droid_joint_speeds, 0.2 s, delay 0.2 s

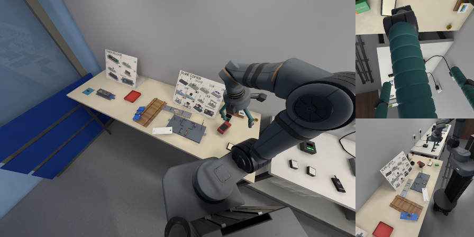R joints 75 -85 -7 125 -53 87 -105, 302 -252 342, -6 -46 -88, 98 14 -14, 128. Torso joints 874. Base. Head -13 54. Camera 12 152 839, 58 -14 -80, -23 -97 0

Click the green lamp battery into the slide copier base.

[-0.02, 0.01, 0.04, 0.10, 0.04, -0.16, 0.13, 0.00, -0.091, 0.000, 0.000, 0.00, 0.00, 0.00]
